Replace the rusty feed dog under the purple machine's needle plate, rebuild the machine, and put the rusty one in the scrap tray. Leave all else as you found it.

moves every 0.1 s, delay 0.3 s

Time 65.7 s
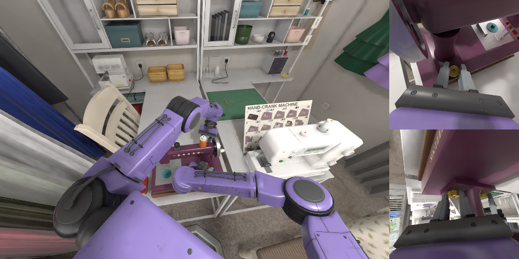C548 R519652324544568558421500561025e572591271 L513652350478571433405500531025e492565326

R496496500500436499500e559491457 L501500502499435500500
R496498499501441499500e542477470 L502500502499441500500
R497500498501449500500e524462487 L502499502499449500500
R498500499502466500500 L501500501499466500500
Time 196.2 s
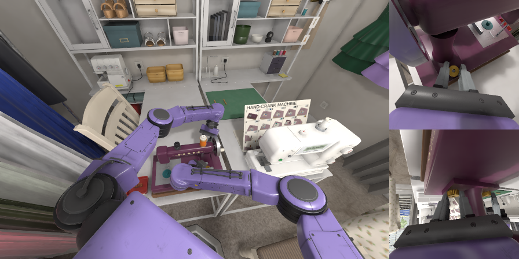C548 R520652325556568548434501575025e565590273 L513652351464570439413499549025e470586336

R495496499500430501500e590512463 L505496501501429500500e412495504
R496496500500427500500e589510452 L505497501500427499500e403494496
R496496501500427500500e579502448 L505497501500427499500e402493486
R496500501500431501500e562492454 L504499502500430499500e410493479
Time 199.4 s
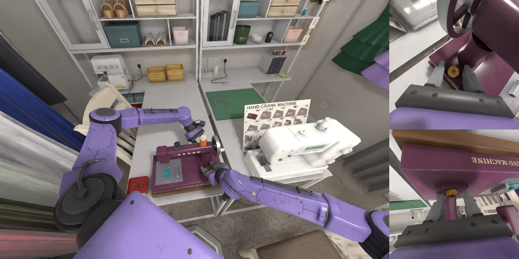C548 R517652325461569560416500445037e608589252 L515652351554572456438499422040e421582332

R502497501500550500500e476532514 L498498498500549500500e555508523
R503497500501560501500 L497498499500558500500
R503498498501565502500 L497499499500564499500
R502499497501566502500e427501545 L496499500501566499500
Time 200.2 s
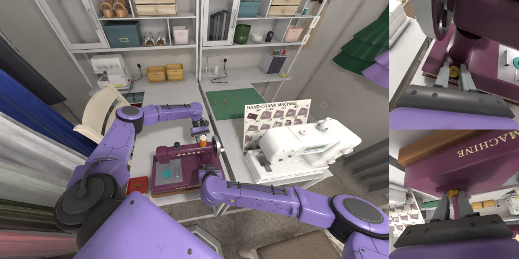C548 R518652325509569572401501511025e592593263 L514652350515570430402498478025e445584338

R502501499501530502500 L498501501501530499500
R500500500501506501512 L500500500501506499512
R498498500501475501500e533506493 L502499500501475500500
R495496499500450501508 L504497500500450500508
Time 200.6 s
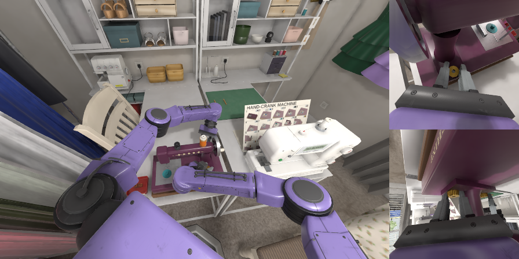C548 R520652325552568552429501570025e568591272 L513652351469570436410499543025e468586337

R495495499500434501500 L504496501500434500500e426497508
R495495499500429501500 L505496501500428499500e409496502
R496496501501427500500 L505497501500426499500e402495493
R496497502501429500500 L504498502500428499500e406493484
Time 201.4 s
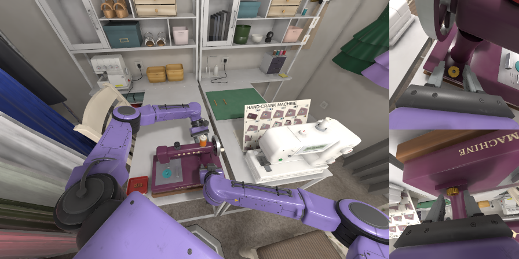C548 R518651326489569572401501485045e600594257 L515651351532572438411499454045e435583337

R501498502500502501463 L500499500499501499500
R501496502499524500500 L499499499499524499500
R502496502500544500500e482532509 L499499498499544500500
R503497500501556501500e467528522 L498499498500555499500
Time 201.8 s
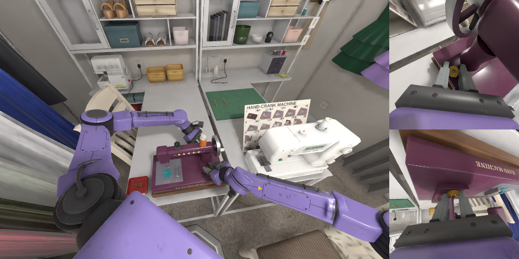C548 R517652325453568556424500435025e609586251 L515652352560572464449500414025e416582330

R503498499502563501500 L497499499501562499500
R503498498501566502500e433505544 L496499500501566499500e586509514
R503499497501567502500 L496500500502567499500e587508506
R503500497501565502500 L496500501502565498500e581508499
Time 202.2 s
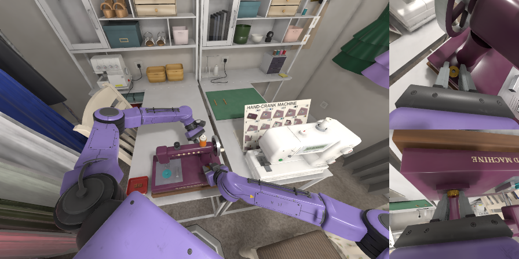C548 R518652325477569569406501467025e604593254 L515652350543570443421498438025e428583335

R503500498502560502500 L496501501502560498500
R503501499502553501500 L497501501501552498500
R503500499502537501500 L498501501501537499500
R502500500501520501500
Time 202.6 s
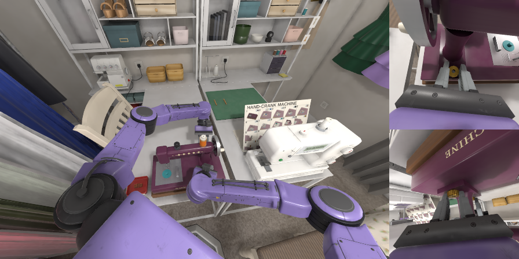C548 R519652325530568567408501540025e581593268 L514652350493570429400499508025e457585338

hold
R501500501501502501500
hold
hold
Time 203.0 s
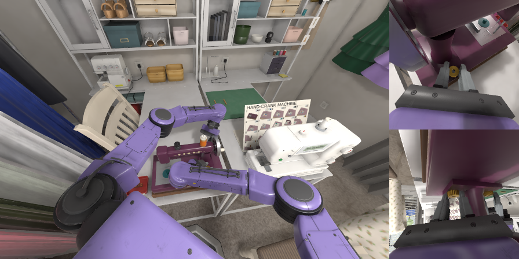C548 R520652325557568546437501578025e564591273 L513652351462571440415500553025e471585336

R499498500501477500512 L501500500500477500512e479500504
R496497499501454500520e557505487 L503498500500454500520
R495496500501435501500e584510474 L504497500500435500500
R494496499500429501500e589513462 L505496500500429500500
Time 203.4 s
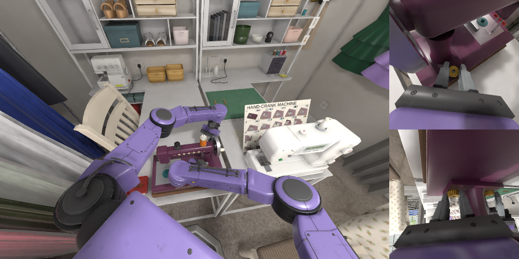C548 R520652325558568545438500578025e564591273 L513652351462571441416499554025e471585336

R495495501500428501500e589510451 L505497500500427500500
R496496501500428500500e578502448 L505498501500427499500
R496499501501432501500e561491455 L504500502500431499500
R496504499501437501492e541475471 L503502503500436499492
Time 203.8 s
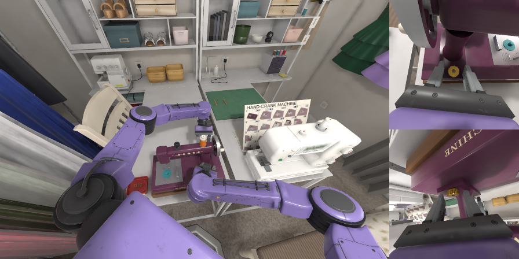C548 R518651325515569571402500521045e585593266 L514652351507571430401499489045e453585339

R498504499501451502500e523467487 L501502502500450499500
R500502500501469502463e509471498 L501501502500468499463
R501499502500494502500 L500499501500493499500
R501497502500518501500 L499499499500518499500
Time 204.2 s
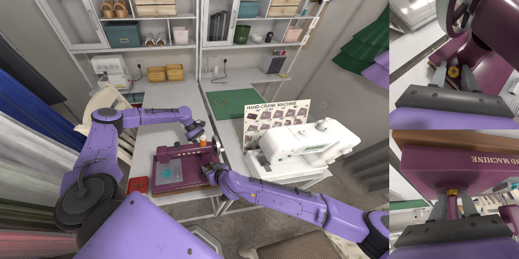C548 R517652325463569562415501448037e607592252 L515652351553572455436499423037e424582334

R502497502500539500500e486533505 L498498498500539500500
R503497501500553500500 L498499498500553500500
R503498500501562501500 L497499499500561500500e575510521
R503498498501566502500 L496499500501565499500
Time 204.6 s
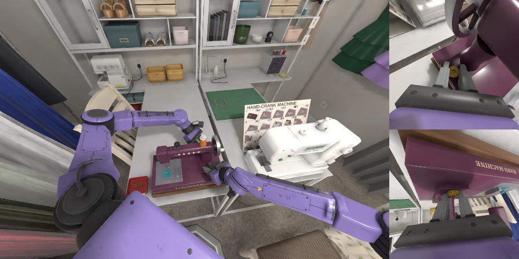C548 R517652325458569560418500442025e609587251 L515652351556571458441499419025e418582330

R503499498502567502500e425499545 L496500500501566499500
R503500497501566502500 L496500501501565499500
R503500497501562501500 L496501501502561499500
R504501499501556501500e434497518 L496501501502556498500
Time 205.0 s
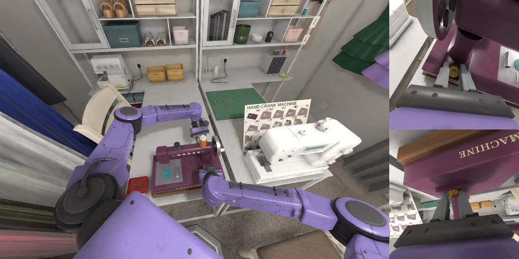C548 R518652325506568573400501507025e596594260 L514652350517570431403498475025e440585337

R503501499501542501500 L497501501501542499500
R502501500501525501512 L498501501500525499512
R500499500501496501500 L500500500500496500500e496503501
R496497499501466501507 L503498500500467500508e469501506
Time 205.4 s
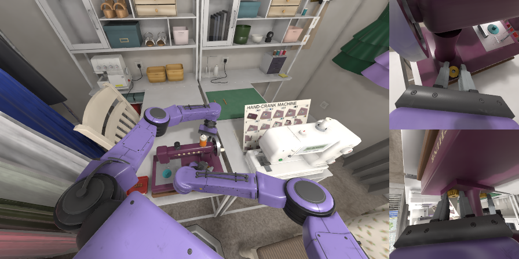C548 R520652325551568553428501569025e571592272 L513652351470571436409499541025e465585337

R495496499501443501500 L504496500501443500500
R495496499500431501500 L505497500500431500500e420496507
R495496500500428500500 L505497500500427500500e407495500
R496495501500427500500 L505498501500427499500e402495489
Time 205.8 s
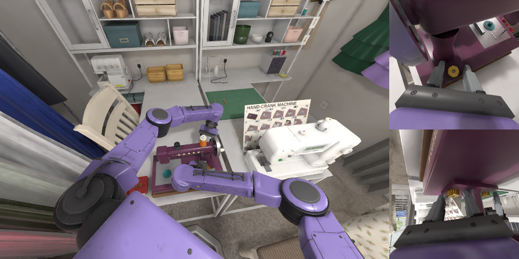C548 R519652325547568556423500564045e568592272 L513652351474571434406499535045e467586337

R496498501501430501500 L504498502500430499500e408493481
R497502500500435501500 L503501502500435499500e419493475
R497505499501445502492e529467482 L502502502500444499492
R499503501501462502500e513466496 L501502502500461499500
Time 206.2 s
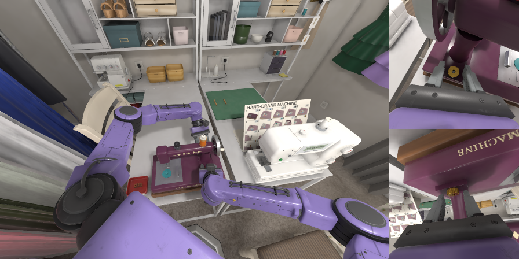C548 R518651325492569572401501488045e596595260 L515651351529572436410499457045e440584338

R501501502501479502463 L501501502500477499464
hold
hold
hold
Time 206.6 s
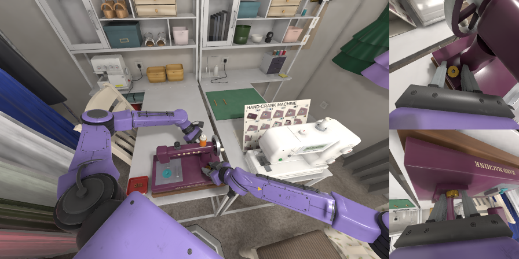C548 R517652325453568556424500435026e609588251 L515652352560572464449499414026e418582331

hold
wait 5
R501498502500511500500 L500500499500511499500
R502497503499523500500 L500499498500523499500
R502497503500537500500 L499499498500537500500
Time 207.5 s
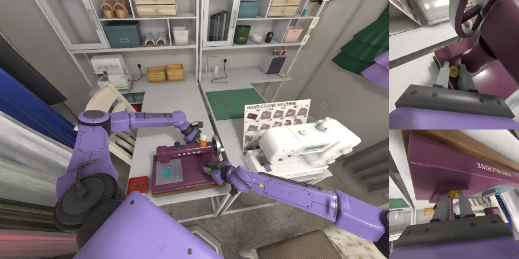C548 R517652325450568554427500432025e609585252 L516652352562571467453499412025e415582329

R503498502500544501500e478528512 L498500498500544500500e550508521
R503499502501545501500 L498500498501545500500
R503500502502539502500 L498501498501539499500
R502500501502526502500 L499501499501526499500
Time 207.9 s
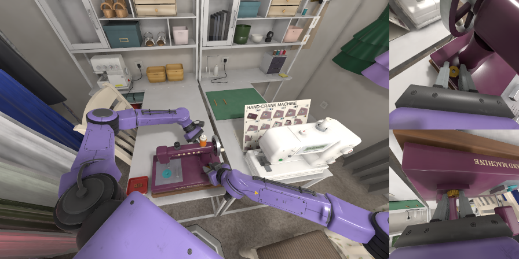C548 R517652325467569564412500453025e608590251 L515652351551571451431499427025e421582332

R502500501501514502500
R501500501e496505501
hold
hold
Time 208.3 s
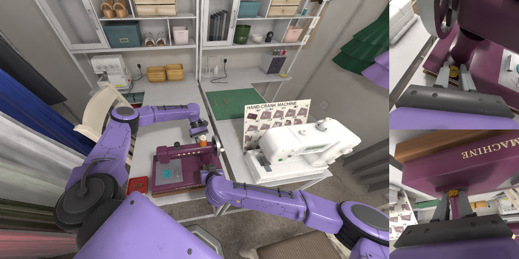C548 R518652326495568573400500492025e599595258 L515652351527570434408499461025e437584337

hold
R501499500500512501500 L499500500501512500500
R501499499500524500500 L499500500501525500500
R502499500500534500500e460497525 L498500499500535500500e546505503
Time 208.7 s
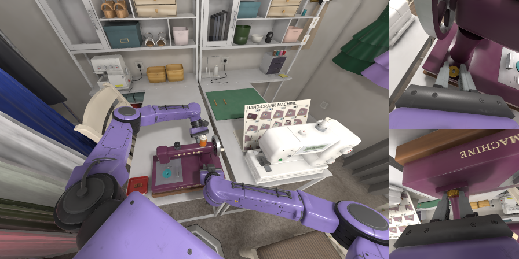C548 R518652326496568573400500495025e598596259 L515652351526571434407499462025e439584338

R503500500501535500500 L498501499501536500500
R502500501501526501500 L498501500501526499500
hold
R501500501
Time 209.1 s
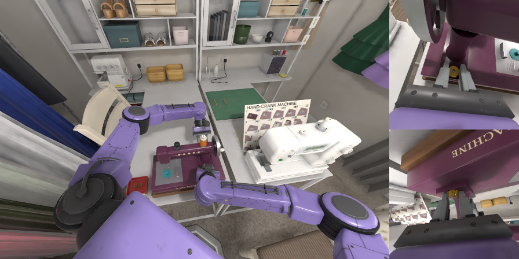C548 R519652325515568572402500521025e591595263 L514652350508570429401499488025e447585338

hold
hold
R501500499500513501500 L500501500500506500500
R501499498500525501500 L499501500500511500500
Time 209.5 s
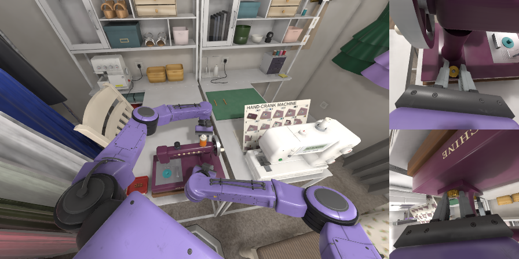C548 R519652326527568568407500537025e583594268 L514652351497571430400499504025e455586339

R502500499501535501500 L499501500500515500500
R503500499501536500500 L499501500500515500500
R502500500501526500500
R501500500500515501500 L499501500500507500500
R501500500500506501500
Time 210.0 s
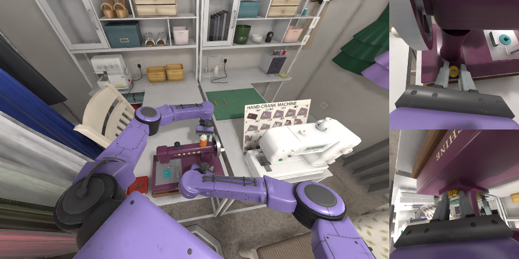C548 R519652325541568561417500555025e575593270 L514652351491570430401499512025e458585338

Re499504499
R500500500
hold
hold
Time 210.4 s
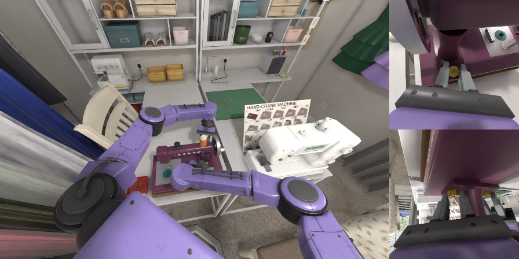C548 R520652325553568551431500572026e567592272 L513652351485570431402499520025e461585338

hold
R500500500500505500500 L499501500501506500500
R501500499500510500500 L499501500501511500500
R501500499500514500500 L499501500500515500500
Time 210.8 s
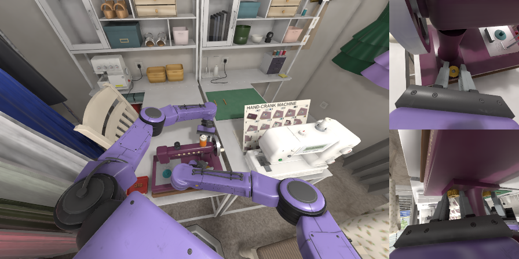C548 R520653325553568551431500573026e567593272 L513653351485570431402499520025e461586338

R501500499500515501500 L499501500500515500500e514504497
R500500499501511501500 L499501500500511500500
R500500500
R500500500
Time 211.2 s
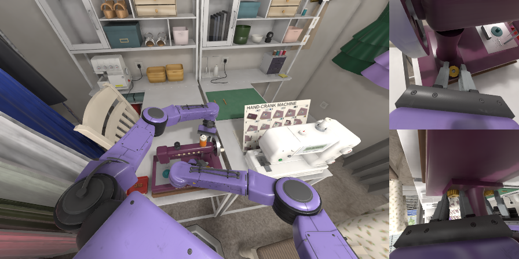C548 R520653325558568545439500579026e565592272 L513652351478571433405499530026e463585338

R500500500500501500500 L500501499500502500500
hold
hold
hold
R500500500500500500516 L500501500500501500516
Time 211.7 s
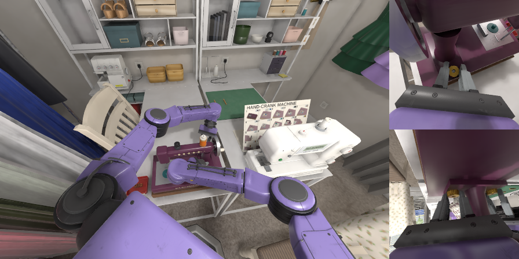C548 R520652325561568541445499583026e562592273 L513652351474571434407499536026e466586337

hold
hold
hold
R500497497500499500500 L498496504503498499500
R501491492500497500500 L496492511507493498500
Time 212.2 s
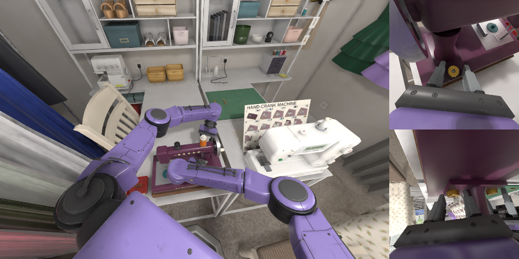C548 R520652325561568541445499583042e562592273 L513653351473571434407499537042e466586337

R505487484499492500503 L492485523513486497505
R511486473499486501500 L488480533518480497500
R516486465499481501504 L485475540522476496500
R520487460499479501500e552488489 L485474542523475496500e450479502
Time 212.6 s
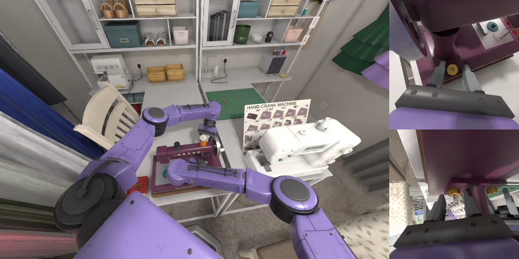C548 R520651324560568542443499582042e562591273 L512651353476574437406499534042e464585337

R520488460499479501500 L486476538521478496503e457484499
R519489463498480501500 L489481530516483497500
R515491469498484500503 L493488519510489498500
R512493477499488500500 L497494510
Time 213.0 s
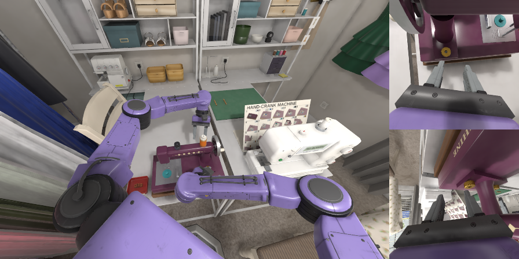C548 R525646313549569553427499569047e576587271 L508644365494588452400498508050e450578339

R507496485499493500500 L499498504502498500500
hold
R501499498500499500500
hold
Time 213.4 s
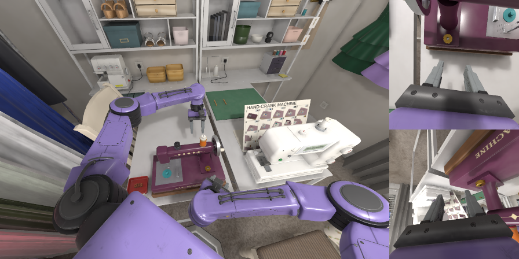C548 R530643303538570560416499554050e589584267 L505640372502593462400500495050e442575339

R500500500
hold
hold
hold
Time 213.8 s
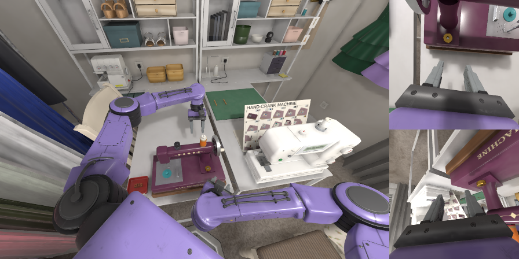C548 R530643302537570561415499552050e591583265 L505640372502593463400500495050e442575339

hold
hold
hold
hold
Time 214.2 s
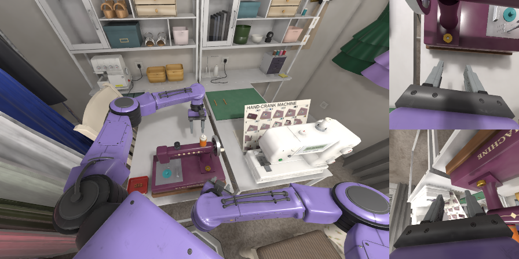C548 R530643302537570561415499552050e591583266 L505640372502593463400500495050e442575339

hold
hold
hold
hold
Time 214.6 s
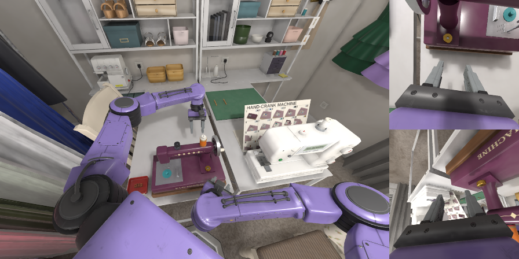C548 R530643302537570561415499552050e591583266 L505640372502593463400500495050e442575339

done
